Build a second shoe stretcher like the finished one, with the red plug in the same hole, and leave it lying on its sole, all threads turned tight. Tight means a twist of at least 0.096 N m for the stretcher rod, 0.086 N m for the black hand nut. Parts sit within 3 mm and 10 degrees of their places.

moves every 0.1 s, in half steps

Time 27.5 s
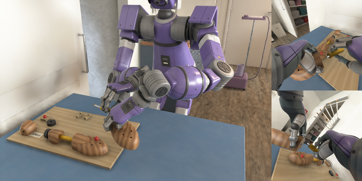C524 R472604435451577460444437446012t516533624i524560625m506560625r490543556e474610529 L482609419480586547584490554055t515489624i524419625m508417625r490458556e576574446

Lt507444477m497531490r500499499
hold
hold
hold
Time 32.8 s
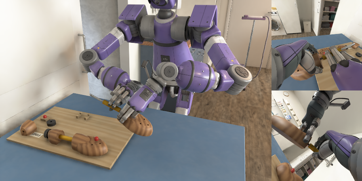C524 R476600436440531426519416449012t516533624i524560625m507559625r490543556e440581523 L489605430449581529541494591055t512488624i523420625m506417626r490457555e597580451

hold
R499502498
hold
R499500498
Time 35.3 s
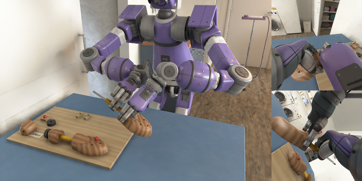C524 R477600434435563457501445417005t514538622i524557624m507557624r490543556e443577516 L489605430449581529542494591054t515489624i523421625m506418626r490457555e597580451

R503496498521510492500
R502496499513506494500t501507499i499495499m499495498
Rt501504499
Rt501505499i499494499
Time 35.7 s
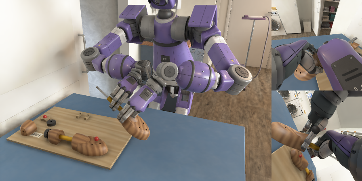C524 R478600434436568465497452413000t515541622i523556624m506553622r490543556e445575513 L489605430449581529542494591054t514489624i523421625m506418626r490457555e597580451

Rt501507497i499494498m500496498
R500500500t500506498i499496498m500497499
Rt500502500i500499500m500499500
Rt500499500i500501500m500501500
Rt500499500i500502500m500502500
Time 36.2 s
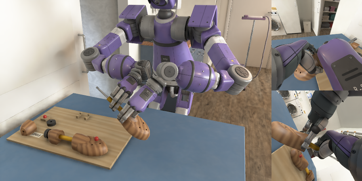C524 R478600434436568464497451413000t514540623i524556625m506553623r490543556e445576513 L489605430449581529542494591054t514489624i523421625m506418626r490457555e597580451

Rt500498500i500502500m500503500
Rt500498500i500503500m500503500
Rt500494500i500506500m500507500r500499502
Rt500486501i500510501m500514502r500499505
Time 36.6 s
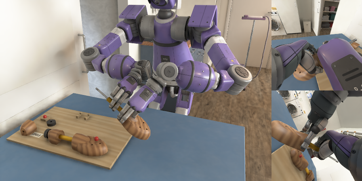C524 R478600434436568464497451413006t514537623i523559624m506557623r490543556e445576513 L489605430449581529542494591054t514488624i523421625m506418626r490457555e597580451

Rt501484501i500509501m500514502r500499505
Rt501489501i500506501m500508502r500499506
Rt500497501r500499505
Ri500502500r500499504
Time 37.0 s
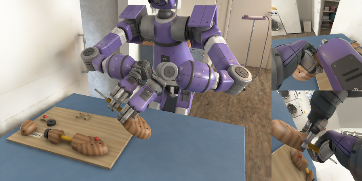C524 R478600434436568464497451413033t515522624i523569625m506571625r490541563e445575513 L489605430449581529541494591054t514488624i523421625m506418626r490457555e597580451

R501498502t500500501i500502500m500501500
R501490506r500500501 Lt508444477
R503478512t500499500r500500501
R504466518
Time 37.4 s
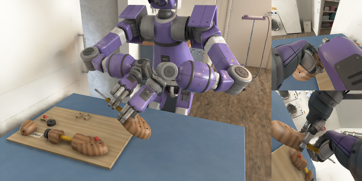C524 R478599435436568464497451413034t515522625i523571625m506571625r490540565e444575513 L489605430449581529541494591054t514488624i523421625m506418626r490457555e597580451

R508460521499500498500 L503498498499500498500
R513466518500498493500e497486495 L514506492496500493500
R520476513503496486500e497488495 L524512485493502488500
R526490505505494478500 L536520478489502483500
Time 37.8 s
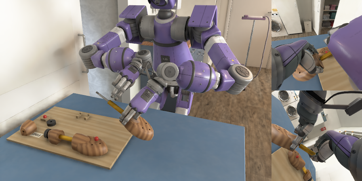C524 R481591439440572464496452412035t515522625i523571625m506572625r490540566e443572513 L492607428453584527542494591054t515488624i523421625m506418626r490457555e598580451

R533500500508492471500 L546524471487504480500
R534506498508492467500 L549526469486504478500
R536506497507492465500 L549526469485504476500
R534508498506492464500 L549528469484504475500
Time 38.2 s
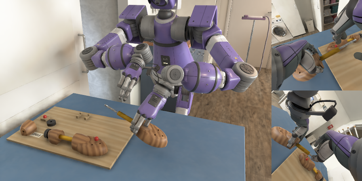C524 R489592439461585465490459409035t515522625i523571625m506572625r490540566e444575513 L502613421469593519543496590054t515488624i523421625m506418626r490457555e602577451

R529504498504492465500 L549528469485504476500e518484498
R525502499502492466500 L548528470485504476500e516486499
R523502500501494464500 L549528469485504476500e514490500
R520500502501496464500 L549528472485504476500e513494502
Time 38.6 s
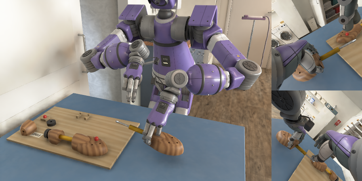C524 R496593439484593466486464408035t515522625i523571625m506572625r490540566e444579516 L513619415485598510545498589054t515489624i523421625m506418626r490457555e605575451

R517498501501496464500 L544528472486504478500e511496503
R512496500498496463500 L536528478489502483500e508498502
R507496500497498464500 L525528484492502486500
R504496502497500464500e489516531 L514528492
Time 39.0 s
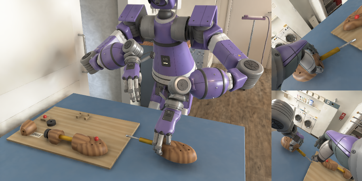C524 R500593439514593466478470407035t515522625i523571625m506572625r490540566e442583522 L523627409501600500548499588054t516489624i523421625m506418626r490457555e607574451

R501494502497502464500 L505524497
R492494503497502464500 L500520500
R489494505495502465500 L498514501
R483494506494506464500 L499508503
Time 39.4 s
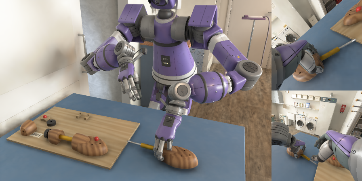C524 R500591439538585464469474408035t515522625i523571625m506572625r490540566e440587529 L523632409502600500548499588054t516489624i523421625m506418626r490457555e607576452

R478496507494508464500 L501506502t503455487i499522496m499523494
R474498507493508466500 Lt501484498i500508499m500508498
R468498508491510466500 Lt500501500i500499500m500499500
R460500511491512466500 Lt500501500i500499500m500499500
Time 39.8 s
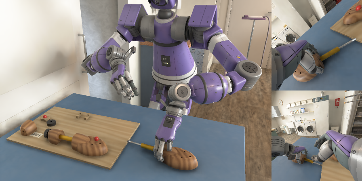C524 R495589441556570456457480412035t515522625i523571625m506572625r490540566e438591541 L523633409501600499548500588057t516491624i523421625m506418626r490457555e607577452

R455502514492514468500e491512562 Lt500501500i500498500m500498500
R450506517491516470500 Li500497500m500498500
R444508520491516470500 L500502500t500503499i500494500m500495500r500501502
R438512525489518471500 L500502500t500509499i500489500m500490500r500501505
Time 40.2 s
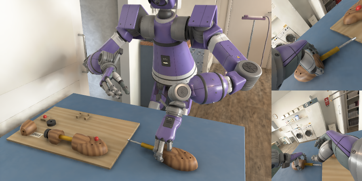C524 R484590444566552445443486419035t515522625i523571625m506572625r490540566e437594555 L523633409502600500548500588062t516493624i523417625m506414626r490457556e607577452

R433514528489520471500 Lt500507500i500490500m500490500r500501506
R430518534490524473500 Lt500503500i501495500m500495499r500501505
R426522539489524474500 Lt500499500i501501500m500501499r500501505
R423524546490524476500 Lt500498500m500504500r500501504
